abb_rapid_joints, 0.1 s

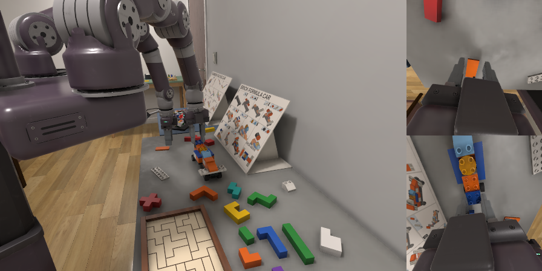R joints -27 67 21 57 -5 38 151, 485 15 91, -4 -8 -100, -87 49 -1, 31. L joints 1 66 25 72 -1 17 -45, 476 195 43, 0 0 -100, -70 -71 0, 45. Torso joints 845. Base. Camera -134 -589 447, 68 63 -37, 67 -74 -3
T_ROB_R: MoveAbsJ [-27.2,67.5,21.2,57.3,-5.4,38.3,150.9], vmax, fine, tool0;
T_ROB_R: g_MoveTo 30.7;
T_ROB_L: MoveAbsJ [0.7,66.0,25.0,71.9,-0.6,17.3,-44.7], vmax, fine, tool0;
T_ROB_L: g_MoveTo 44.7;
Set_torso [845.2];
Set_base [0.0,0.0,0.0];

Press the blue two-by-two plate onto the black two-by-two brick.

T_ROB_R: MoveAbsJ [-27.1,69.4,21.2,56.2,-5.1,37.7,150.6], vmax, fine, tool0;
T_ROB_R: g_MoveTo 20.7;
T_ROB_L: MoveAbsJ [0.7,66.2,24.8,71.5,-0.6,17.7,-44.7], vmax, fine, tool0;
Set_torso [844.3];
